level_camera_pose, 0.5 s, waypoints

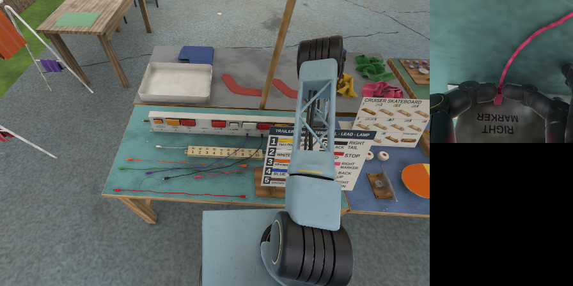R 470 1032 704, -8 95 31, -99 -5 -9, 4, tips 0 -17 158, 30 95 176, 0 10 161, -30 94 177. Base. Head -2 57. Camera 1908, 0 83 55, 100 0 0
R618758426492595531401495491004t500500500i500500500m500500500r500500500 B500500500 E500500

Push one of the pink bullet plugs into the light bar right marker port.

R617758426489595530401494484007t500499500i500499500m500501500r500501499
